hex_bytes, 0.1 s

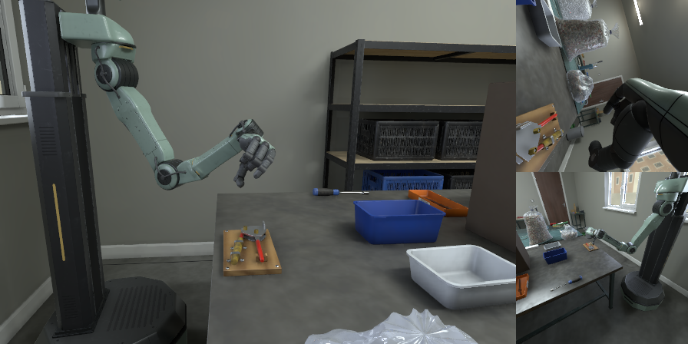R -22 193 774, -34 63 -70, 54 -48 -69, 39, tips 19 16 139, 20 96 140, 8 52 89, -13 48 79. Base. Camera 361, 0 22 98, 100 -1 0

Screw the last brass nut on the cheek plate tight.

done
